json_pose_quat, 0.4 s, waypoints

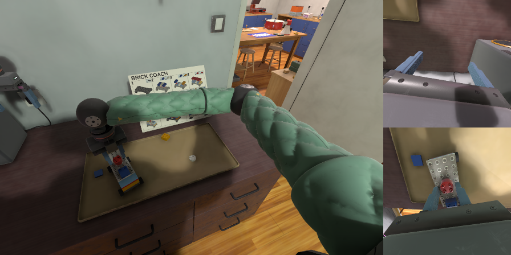R 573 186 118, 0 0 -100, 45 -89 0, 39. L 775 520 262, 0 0 -100, 0 100 0, 110. Camera 146 -11 607, 73 -16 -66, -21 -98 1
{"right": {"position": [0.573, 0.186, 0.118], "rotation": [0.001, 0.973, 0.230, -0.001], "gripper": 0.039}, "left": {"position": [0.775, 0.520, 0.262], "rotation": [0.001, 0.000, -1.000, 0.000], "gripper": 0.110}}

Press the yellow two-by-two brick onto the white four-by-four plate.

{"right": {"position": [0.586, 0.171, 0.130], "rotation": [0.001, 0.969, 0.247, -0.001]}, "left": {"position": [0.775, 0.520, 0.261], "rotation": [0.002, 0.000, -1.000, 0.001]}}
